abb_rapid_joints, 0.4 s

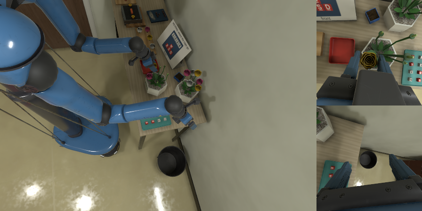R joints 15 14 107 0 -90 144, 590 -352 1033, 49 -13 -86, 29 -91 30, 94. L joints -27 6 106 -10 -84 19, 531 29 975, 49 -6 -87, -11 -99 1, 45. Torso joints 776. Base. Camera 260 -533 1856, 23 32 -92, 95 -29 14
T_ROB_R: MoveAbsJ [14.9,13.9,106.6,-0.3,-90.3,143.6], vmax, fine, tool0;
T_ROB_R: g_MoveTo 94.0;
T_ROB_L: MoveAbsJ [-26.9,6.2,106.1,-9.8,-84.4,19.3], vmax, fine, tool0;
T_ROB_L: g_MoveTo 45.3;
Set_torso [775.7];
Set_base [0.0,0.0,0.0];

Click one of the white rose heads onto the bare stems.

T_ROB_R: MoveAbsJ [14.8,13.9,106.7,-0.3,-90.3,143.6], vmax, fine, tool0;
T_ROB_L: MoveAbsJ [-25.8,5.3,114.8,-9.2,-92.0,17.1], vmax, fine, tool0;
Set_base [0.0,0.1,0.0];
